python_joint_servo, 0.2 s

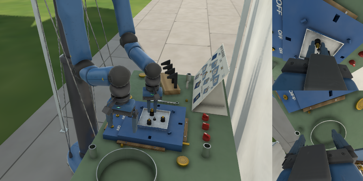R joints 30 3 110 0 -113 -125, 399 -396 183, 0 0 -100, 100 9 0, 94. L joints -44 19 70 0 -89 156, 419 -111 79, 0 0 -100, 93 38 0, 21. Torso joints 831. Base. Camera 736 -1004 768, -35 78 -52, 91 40 -1
right.servo_j([0.516, 0.060, 1.916, 0.001, -1.972, -2.178])
right.gripper.move(0.094)
left.servo_j([-0.768, 0.336, 1.216, 0.000, -1.556, 2.725])
left.gripper.move(0.021)
torso.move(0.831)
base.move(0.000, 0.000, 0.000)

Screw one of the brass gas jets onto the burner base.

left.servo_j([-0.767, 0.337, 1.214, 0.000, -1.555, 2.917])
left.gripper.move(0.000)
